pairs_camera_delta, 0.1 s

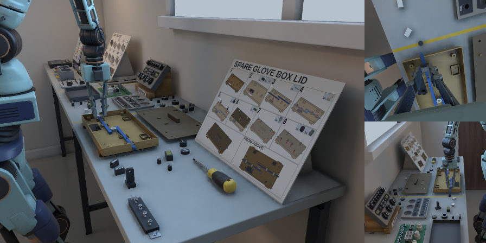R -319 -40 1235, 1 94 33, 90 -15 42, 23. Base. Camera 422, -1 -94 -33

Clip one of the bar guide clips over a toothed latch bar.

position x=+0 y=+3 z=+2 rotation rx=+0.1 ry=+0.6 rz=-0.3 grip=-22
